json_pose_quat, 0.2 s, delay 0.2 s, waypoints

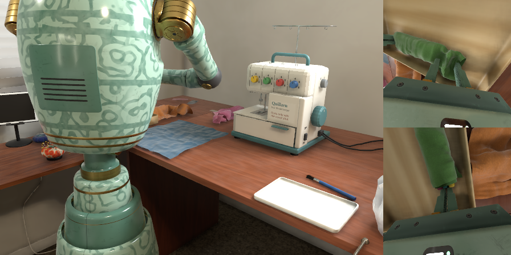R 427 3 21, 16 20 -97, 83 -56 2, 4. L 545 170 30, -24 -35 -91, 51 75 -42, 36. Base. Camera -861 -448 416, 94 16 -31, 17 -98 0
{"right": {"position": [0.427, 0.003, 0.021], "rotation": [0.052, -0.876, -0.465, -0.116], "gripper": 0.004}, "left": {"position": [0.545, 0.170, 0.030], "rotation": [0.064, -0.288, -0.933, 0.207], "gripper": 0.036}, "base": [0.000, 0.000, 0.000]}

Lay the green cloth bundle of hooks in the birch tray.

{"right": {"position": [0.434, 0.011, 0.022], "rotation": [0.051, -0.876, -0.464, -0.118], "gripper": 0.007}, "left": {"position": [0.544, 0.170, 0.031]}, "base": [0.000, 0.000, 0.001]}
